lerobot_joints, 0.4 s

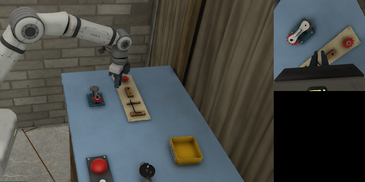R joints -24 31 82 0 66 48, 606 240 75, 0 0 -100, 42 91 0, 11. Torso joints 358. Camera 529 -864 910, 12 78 -61, 99 -6 11
{"j1.pos": -23.7, "j2.pos": 31.4, "j3.pos": 82.0, "j4.pos": 0.0, "j5.pos": 66.4, "j6.pos": 48.4, "grip.pos": 10, "t1.pos": 358.2}

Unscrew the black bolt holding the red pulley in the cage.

{"j1.pos": -22.4, "j2.pos": 24.1, "j3.pos": 93.4, "j4.pos": 0.3, "j5.pos": 62.2, "j6.pos": 95.2, "grip.pos": 10, "t1.pos": 358.2}
